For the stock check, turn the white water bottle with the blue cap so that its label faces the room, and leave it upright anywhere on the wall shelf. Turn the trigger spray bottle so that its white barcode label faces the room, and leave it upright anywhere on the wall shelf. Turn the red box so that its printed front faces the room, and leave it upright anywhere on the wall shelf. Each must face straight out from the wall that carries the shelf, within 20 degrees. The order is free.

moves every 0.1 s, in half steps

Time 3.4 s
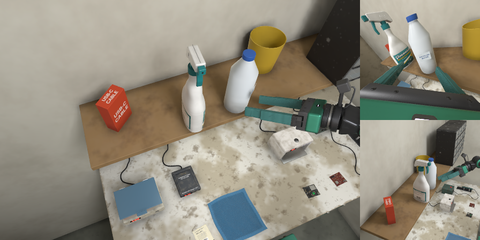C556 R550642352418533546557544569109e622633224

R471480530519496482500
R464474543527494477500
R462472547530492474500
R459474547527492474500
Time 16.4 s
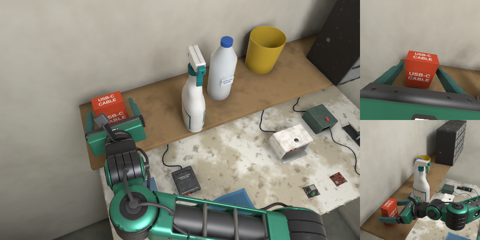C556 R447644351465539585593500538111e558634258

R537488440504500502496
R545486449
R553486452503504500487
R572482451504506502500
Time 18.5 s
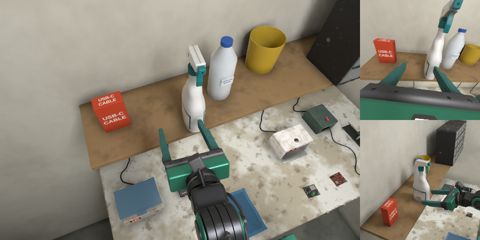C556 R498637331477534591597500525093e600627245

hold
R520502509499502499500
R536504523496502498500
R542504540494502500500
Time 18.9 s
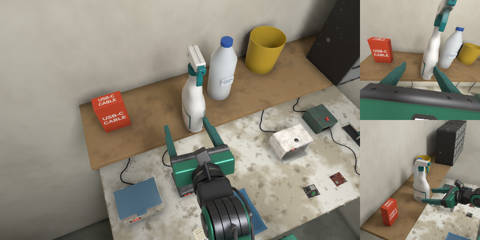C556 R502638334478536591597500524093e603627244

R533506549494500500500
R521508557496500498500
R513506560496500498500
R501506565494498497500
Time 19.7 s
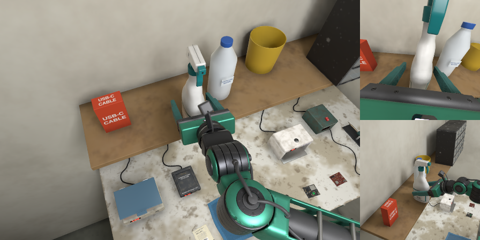C556 R505641358478542588597500525093e602627246

hold
hold
R500498497500500500461
hold
hold
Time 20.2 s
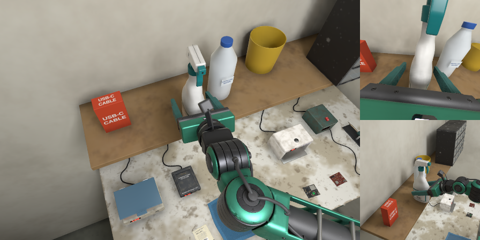C556 R505641358478542588597500525085e602627246

hold
hold
hold
R500496494
R499490496
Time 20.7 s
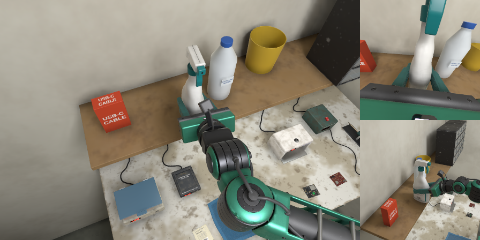C556 R505641358478543588597500525056e602627246

R499482496
R502472496
R503470494
R500476494
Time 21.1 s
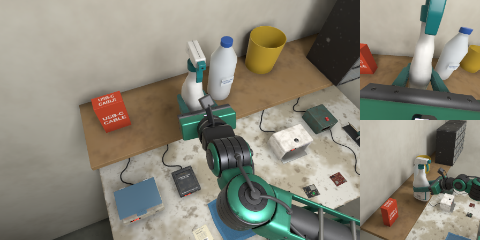C556 R505638358478543588597500525056e601627246

hold
hold
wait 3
R503494494
hold
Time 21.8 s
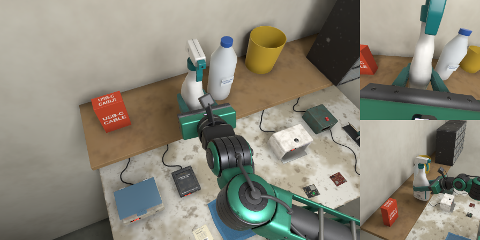C556 R505637358478542588597500525056e601627246

hold
hold
R493494496500490500500
R486494494500478500500
R479492492501468501500
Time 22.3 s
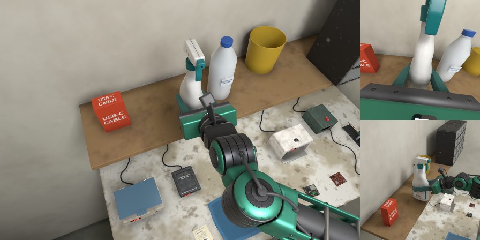C556 R503637358471543586595500532056e604627245

R472494491501460501500
R468494489500452500500
R466492485500450500500
R465494484500446500500e522502526
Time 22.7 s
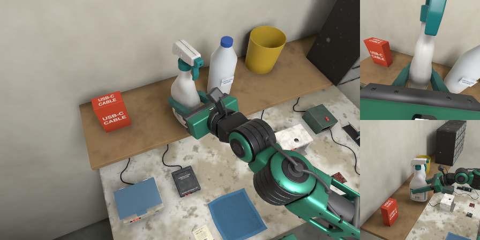C556 R497637357447543573581500559056e615629243

R466494482501446501500
R469494485501448501500
R469492482499450501500
R473494484499454501500
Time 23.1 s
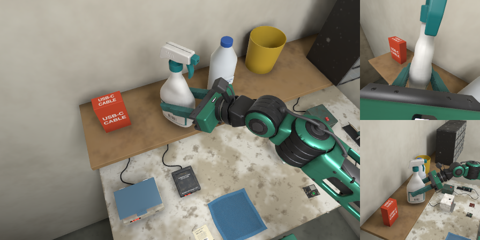C556 R489637355424543549554500584056e618629249

R481496483501462501500
R486504486501470501500
R492512486500478500500
R496516487500488500500
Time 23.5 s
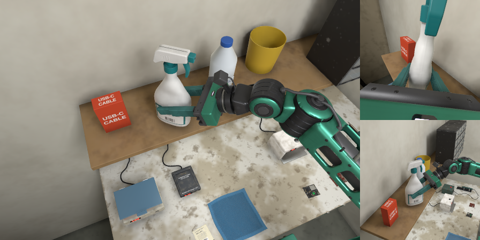C556 R486639353415543531534500594056e613628254

R500522492500496500540
R500516494499500501540
R500504494499500501540
R500502494500500500540
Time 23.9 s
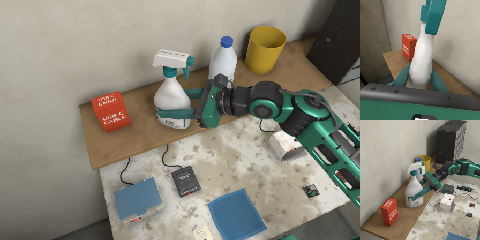C556 R486641353414542529532500595056e613628254

R500502494500500500540
R500502494500500500540
R500502494500500500532
hold
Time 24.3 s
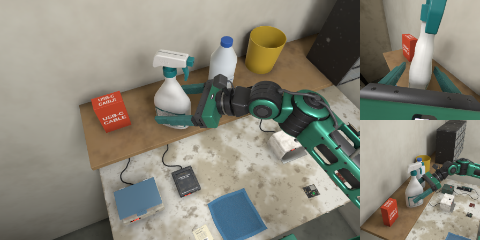C556 R485642352414542529532500595096e613628254

hold
hold
hold
hold
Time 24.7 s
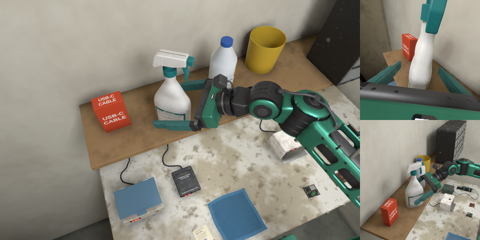C556 R485642352414542529532500595128e613628254

hold
hold
R500498500500514500500
R503498503500528500500
R504498504500540500500
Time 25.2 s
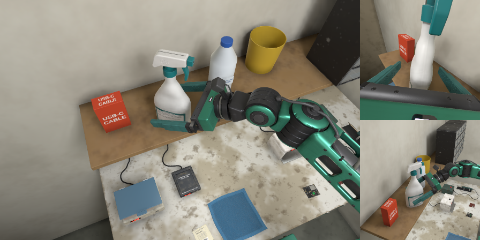C556 R486642353418542539543500590128e615629252

R508500509500546500500
R507498504501550499500
R511498506501552499500
R508500506501554499500
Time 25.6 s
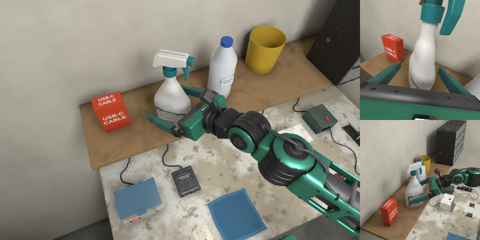C556 R487642355436542565571500570128e616629247

R511500506500556500500
R511498503500558500500
R511498503501556499500
R510498502501552499500
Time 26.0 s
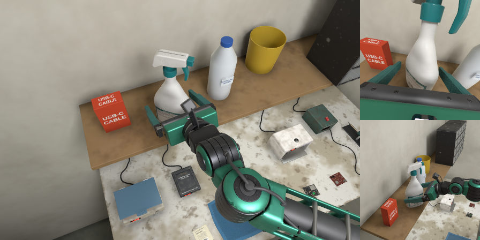C556 R490642357466543584592500538128e601627248

R511498500501550499500
R511498497501546499500
R509500497500540500500
R509498497501532501500
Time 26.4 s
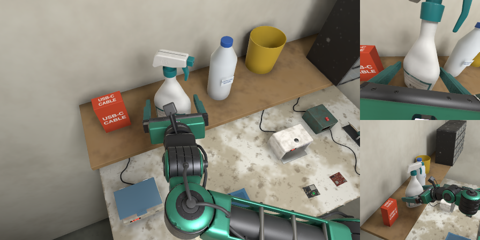C556 R492642357491543590600500510128e580628253

R506498497501526499500
R506498497501524499500e412520512
R506502497500522500500e412522498
R506498494500522500500e413524481
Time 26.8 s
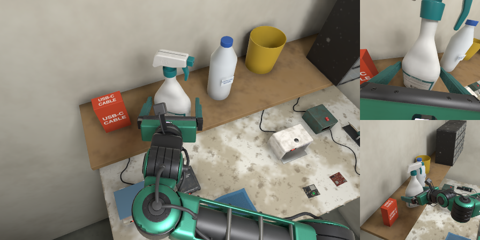C556 R493643357506543590600500493128e566631253

R506498494501522499500e404530475
R506498494501526499500e389542471
R510496496501532499500e368558472
R510496496501532499500e356574480
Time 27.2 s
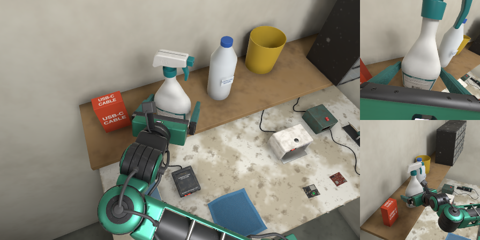C556 R494643357523543587597499475128e547638245

R511496495503532500500e356584497
R510494493501524501500e392570512
hold
hold
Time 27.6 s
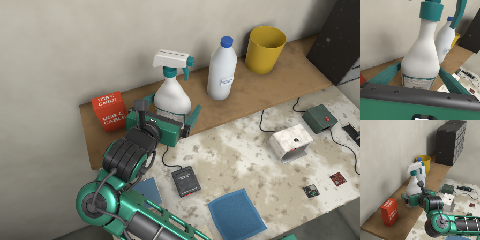C556 R495642356534543584593500462128e528649241

hold
hold
hold
R500498497501500499475
hold
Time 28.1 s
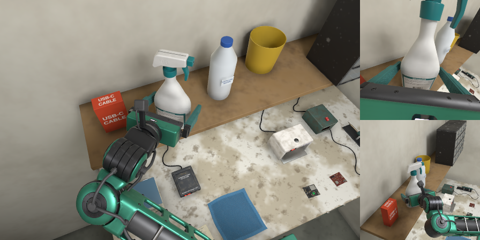C556 R495642357534542584593500462128e528649242

hold
hold
hold
hold
R502494496
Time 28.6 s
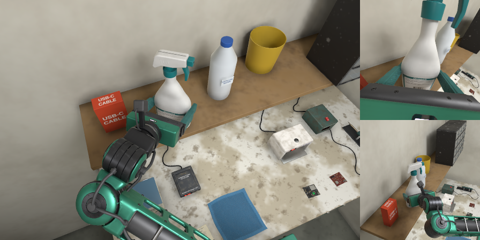C556 R495642357534542584593500462103e528649242

R502488496
R502480496
R502476496e466524522
R502476496e467524521
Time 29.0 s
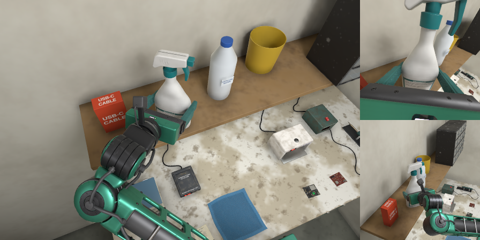C556 R495639357534542584593500462103e526651242

R502484496e476518521
hold
hold
R502498496500500500525
hold
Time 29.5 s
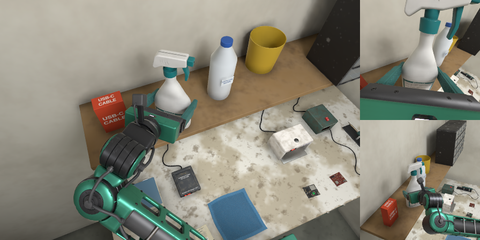C556 R495638357534542584593500462103e524652242

hold
hold
hold
R502504496
